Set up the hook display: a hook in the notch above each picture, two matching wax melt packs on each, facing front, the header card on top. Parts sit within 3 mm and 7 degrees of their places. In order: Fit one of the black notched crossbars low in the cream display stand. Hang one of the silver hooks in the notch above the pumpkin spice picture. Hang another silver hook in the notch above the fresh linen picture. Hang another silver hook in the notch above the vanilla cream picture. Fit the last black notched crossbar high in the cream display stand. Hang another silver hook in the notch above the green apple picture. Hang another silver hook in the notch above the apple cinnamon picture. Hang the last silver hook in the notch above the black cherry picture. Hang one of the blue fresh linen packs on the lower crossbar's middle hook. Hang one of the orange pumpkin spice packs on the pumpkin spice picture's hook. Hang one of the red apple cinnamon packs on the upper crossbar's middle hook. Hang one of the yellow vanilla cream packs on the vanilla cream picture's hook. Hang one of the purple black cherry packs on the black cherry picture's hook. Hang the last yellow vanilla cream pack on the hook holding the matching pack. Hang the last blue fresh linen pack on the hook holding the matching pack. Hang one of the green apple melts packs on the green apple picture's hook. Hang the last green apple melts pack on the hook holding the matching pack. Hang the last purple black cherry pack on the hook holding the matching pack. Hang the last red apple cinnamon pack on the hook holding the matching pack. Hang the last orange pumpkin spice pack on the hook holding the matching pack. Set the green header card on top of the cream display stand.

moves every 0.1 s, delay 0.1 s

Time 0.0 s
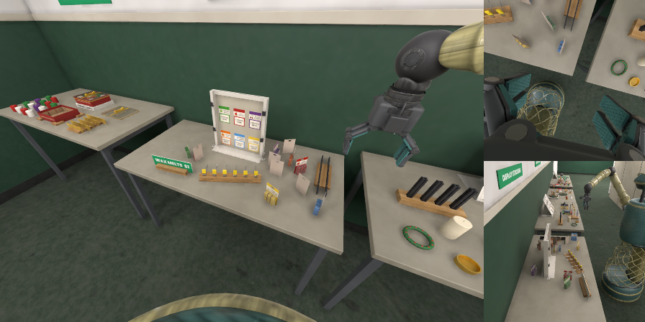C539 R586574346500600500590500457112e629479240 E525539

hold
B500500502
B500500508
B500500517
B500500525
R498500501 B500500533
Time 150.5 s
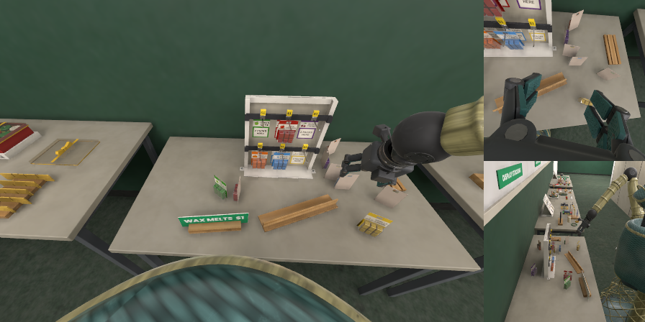C545 R588601334517589543593500462087e606463229 E533545

R531538480499503499500e521514509
R529540482499503500500e532521509
R529541482500504500500
R528541482500504500500
R527541482499503500500
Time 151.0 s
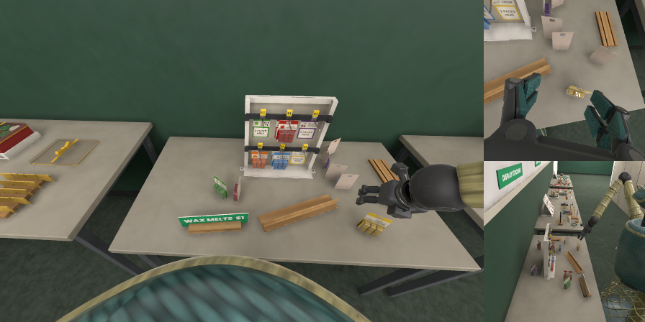C545 R605623323520589541590500456087e621473233 E533545

R525539485499503500500
R521536491
R515528496
R508519501500501499500
R502510503
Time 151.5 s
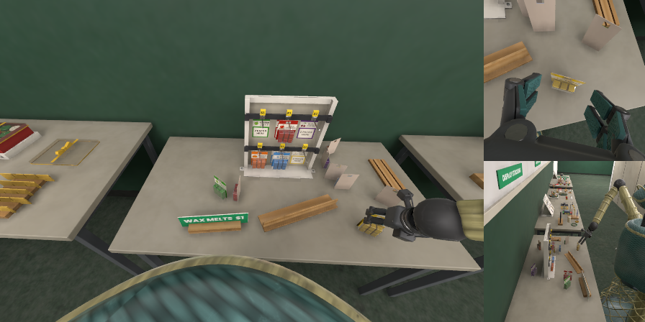C545 R616642318521589540588500453087e642492233 E533545

R500504501
hold
R499499500
hold
R500504503e500502505
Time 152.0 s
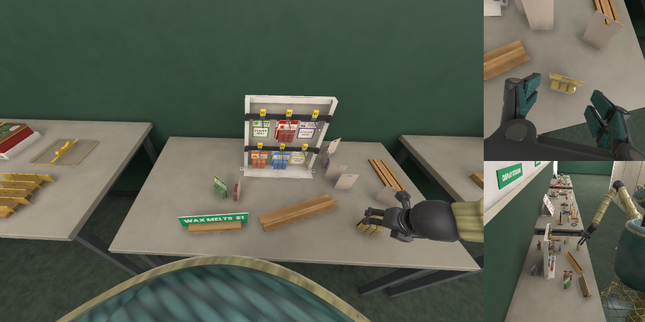C545 R617644318522589540588500453087e645495235 E533545

R503512505e505509510
R505519508e510517513
R506524511e512523515
R504522510e510522514
R503515508e508515510
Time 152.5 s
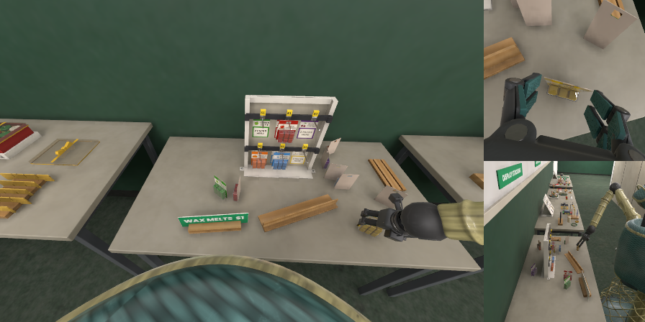C545 R619653322522589540588500453087e648502241 E533545

R501508504e505508505
Re502504501
hold
R500500500500500500482
R500500500
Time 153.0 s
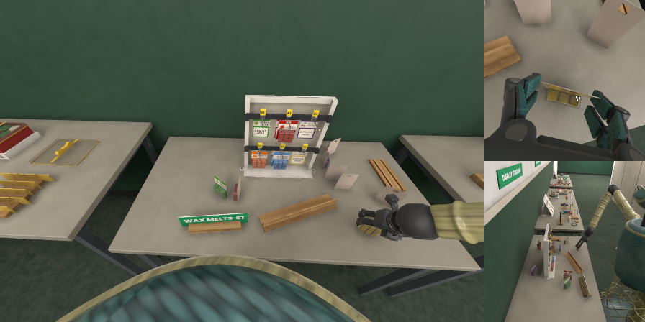C545 R619656324521589540588500453086e650507244 E533545

hold
hold
R499498500
R499489500
R498480501500499500500
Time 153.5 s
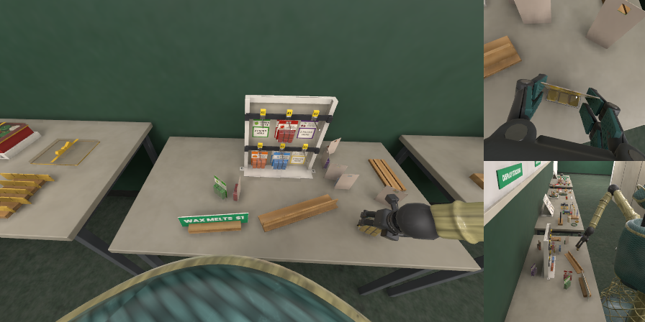C545 R619655324521589540588500453070e650506244 E533545

R493476505501497500500e484476496
R486476510501494500500e481476502
R476476517501490500500e478477507
R468475523501487499500
R465476525501486499500
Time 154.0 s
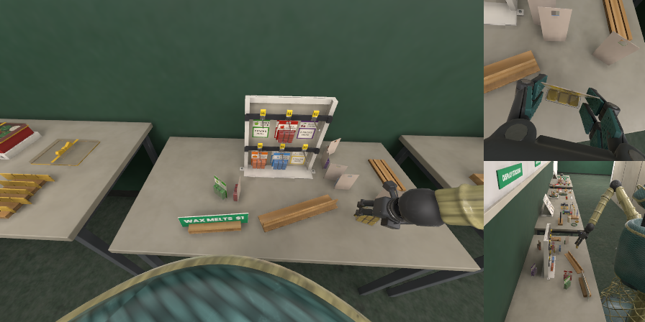C545 R610641331516588544594500466070e638492245 E533545

R462477527502486500500e470480517
R460483528502487500500
R458488529501489500500
R459497531501491500500
R461505533501493500500e481508537
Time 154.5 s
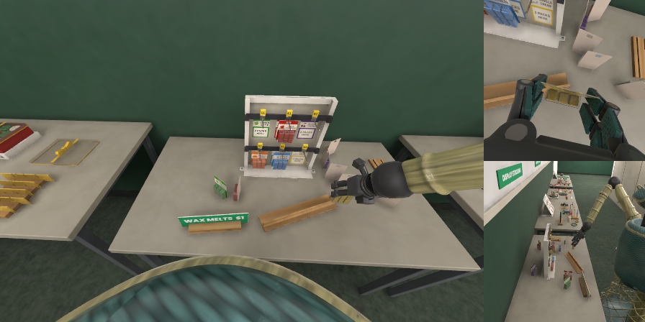C545 R588633347506587549599500488070e623485259 E533545

R465511535501495500500e481512540
R467514537501497500500e482516540
R471513535501498501500e483516536
R477512531501498501500
R485510527501498500500
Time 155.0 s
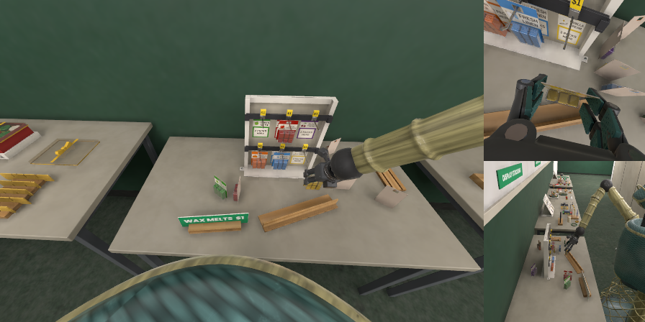C545 R572639364503587549600500494070e612491276 E533545

R491507525
R496504521
R499502515
R501501507
hold
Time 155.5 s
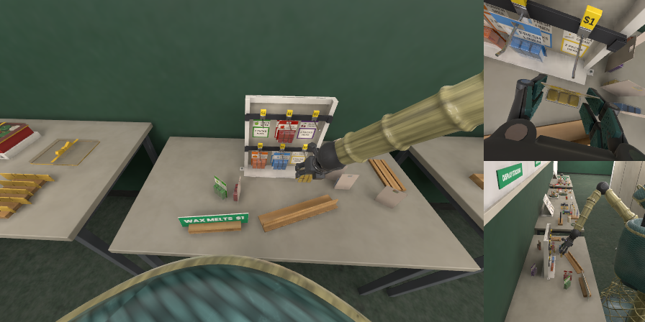C545 R568643375502587550600500495070e606495286 E533545

hold
hold
R500500506
R501500513
R501502515e490502508
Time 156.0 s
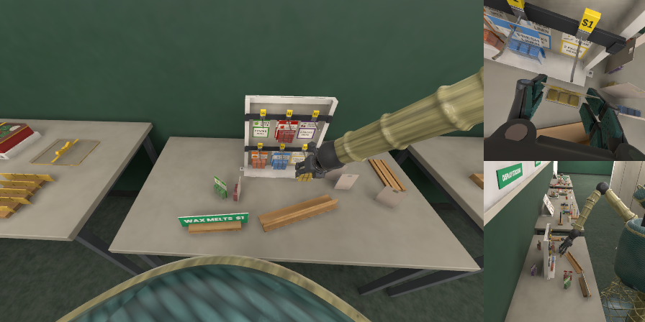C545 R568643378502587550600500495070e604496288 E533545

R501504516501500500500e495506509
R502503519503500500500e500510509
R502502523504500500500e503512509
R501501525504500499500e504513509
R500501524503500499500e504514508
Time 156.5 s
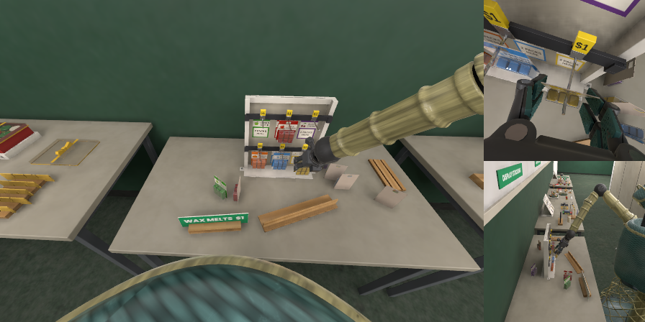C545 R569645388502585553600500495070e603499292 E533545

R500502517503500500500e507513506
R500502510503500500500e509511503
R500501504
hold
hold
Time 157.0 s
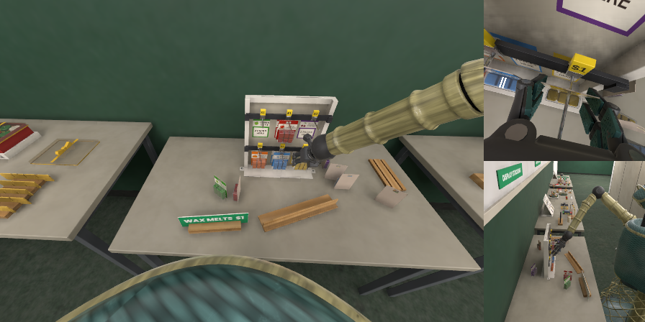C545 R569645395503582557600500495070e605505295 E533545

hold
R500500500500500500510
hold
hold
hold
R500499499
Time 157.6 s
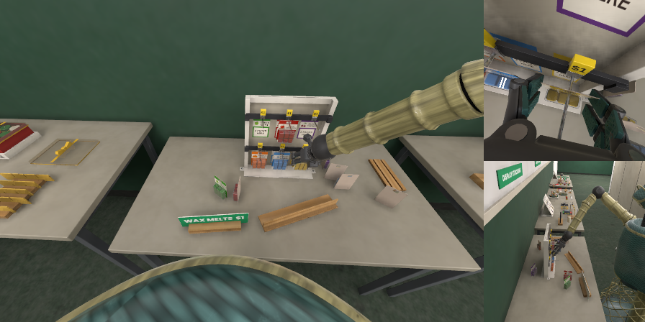C545 R569645395503582557600500495080e605505295 E533545

R499491493
R499482485
R499476473
R498475465499500500500
R501476466495501497500e472459478
